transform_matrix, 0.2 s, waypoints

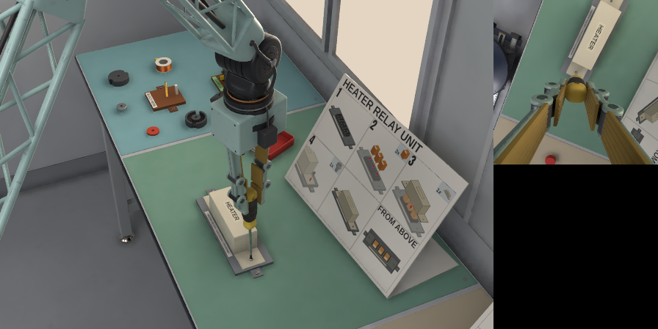R 382 -632 204, 0 -1 -100, 32 -95 0, 31. Base. Camera -566 -240 1206, 69 -28 -67, -38 -93 0
matrix: 0.946 0.323 -0.004 0.382 0.323 -0.946 -0.005 -0.632 -0.005 0.004 -1.000 0.204; gripper: 0.031
base: 0.000 0.000 0.000

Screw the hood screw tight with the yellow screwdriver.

matrix: 1.000 -0.020 -0.005 0.383 -0.020 -1.000 -0.004 -0.634 -0.005 0.004 -1.000 0.203; gripper: 0.000
